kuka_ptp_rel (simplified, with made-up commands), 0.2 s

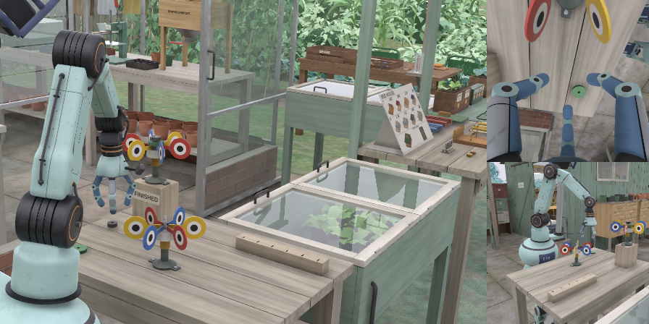R joints -33 9 118 -8 46 -128, 334 207 152, 2 -2 -100, -97 24 -2, 64, tips 0 -40 147, 35 20 147, -35 20 147. Torso joints 273. Base. Camera -871 -1206 852, 75 59 -29, 63 -78 5

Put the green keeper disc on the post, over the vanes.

PTP_REL {A1 -5.53, A2 3.68, A3 1.71, A4 -1.05, A5 -4.72, A6 6.76}
GRIP(64.8)
